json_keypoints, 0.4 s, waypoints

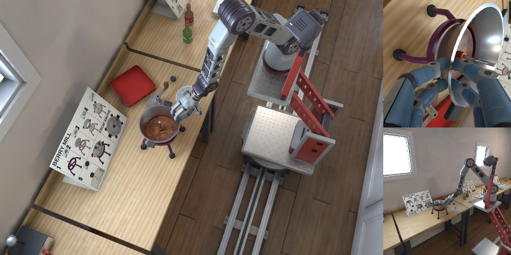R 531 438 170, 45 50 -74, 50 55 67, 0, tips 19 -4 145, 18 8 146, -18 8 146, -18 -5 146. Base. Camera 156 1130 1703, 17 -39 -91, -94 -35 -2
{"arm": {"points": [478.0, 377.9, 258.9, 526.5, 432.4, 163.1, 536.4, 443.5, 176.5], "thumb": [18.8, -4.1, 145.4], "index": [18.4, 7.9, 145.8], "middle": [-18.4, 7.5, 145.7], "ring": [-18.4, -5.0, 145.7]}, "base": [0.0, 0.0, 0.000]}

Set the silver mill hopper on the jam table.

{"arm": {"points": [478.8, 383.0, 368.6, 527.6, 437.9, 273.3, 537.5, 448.9, 286.7], "thumb": [18.4, 22.1, 128.2], "index": [18.4, -31.2, 117.8], "middle": [-18.4, -30.0, 118.2], "ring": [-18.4, 32.9, 117.4]}, "base": [0.0, -0.2, 0.000]}
